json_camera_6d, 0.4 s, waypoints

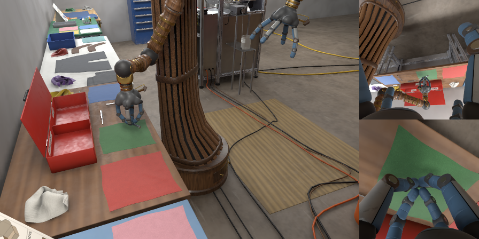R -246 8 1362, 4 86 51, 3 51 -86, 10, tips 0 -14 176, 14 -4 176, -3 15 176, -16 3 176. L 448 -361 1290, -31 83 46, 73 52 -44, 195, tips 0 110 179, 146 0 157, 0 -110 179, -146 0 157. Base. Camera 1599, -3 -86 -51
{"right": {"position": [-0.246, 0.008, 1.362], "rotation": [0.999, -0.047, 0.009, 0.032, 0.514, -0.857], "gripper": 0.010, "thumb": [0.000, -0.014, 0.176], "index": [0.014, -0.004, 0.176], "middle": [-0.003, 0.015, 0.176], "ring": [-0.016, 0.003, 0.176]}, "left": {"position": [0.448, -0.361, 1.290], "rotation": [0.607, -0.200, 0.769, 0.732, 0.519, -0.442], "gripper": 0.195, "thumb": [0.000, 0.110, 0.179], "index": [0.146, 0.000, 0.157], "middle": [0.000, -0.110, 0.179], "ring": [-0.146, 0.000, 0.157]}, "base": [0.000, 0.000, 0.000]}

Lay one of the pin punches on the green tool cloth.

{"right": {"position": [-0.240, 0.025, 1.339], "rotation": [0.967, 0.101, -0.232, -0.251, 0.503, -0.827], "gripper": 0.000, "thumb": [0.000, -0.008, 0.173], "index": [0.002, 0.000, 0.169], "middle": [0.000, 0.004, 0.169], "ring": [-0.004, 0.000, 0.169]}, "left": {"position": [0.448, -0.361, 1.290], "rotation": [0.607, -0.201, 0.769, 0.731, 0.520, -0.441], "gripper": 0.195, "thumb": [0.000, 0.110, 0.179], "index": [0.146, 0.000, 0.158], "middle": [0.000, -0.110, 0.179], "ring": [-0.146, 0.000, 0.158]}, "base": [-0.001, 0.000, 0.000]}
